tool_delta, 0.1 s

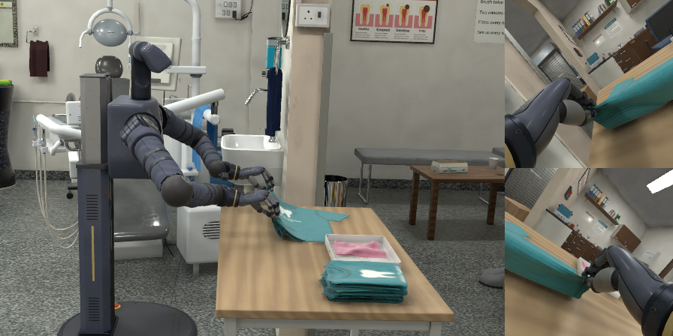R 97 620 2145, 68 73 2, 73 -68 1, 0, tips 14 40 125, 21 52 126, 3 49 124, -12 47 122, -28 49 109. L 89 621 2514, 68 73 1, -73 68 -1, 0, tips 16 -38 125, 22 -52 126, 3 -52 127, -13 -47 122, -28 -49 109. Base. Camera 705, 1 21 98, 100 -3 0

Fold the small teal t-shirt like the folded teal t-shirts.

R500491499499500500501t505537480i498476488m502492496r500500500l500500500 L500508500t504461479i496525488m501513493r500500500l500500500 B500500500
